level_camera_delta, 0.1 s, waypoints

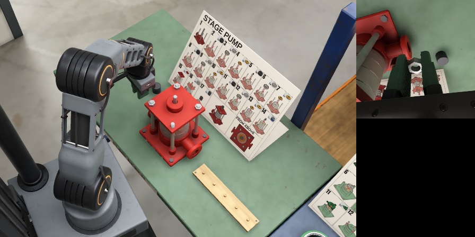R -98 1106 797, -1 100 1, -60 -1 80, 18. Base. Camera 1254, 2 85 53, 100 -2 0

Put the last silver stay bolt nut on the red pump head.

R511443483500417499482 B500500500
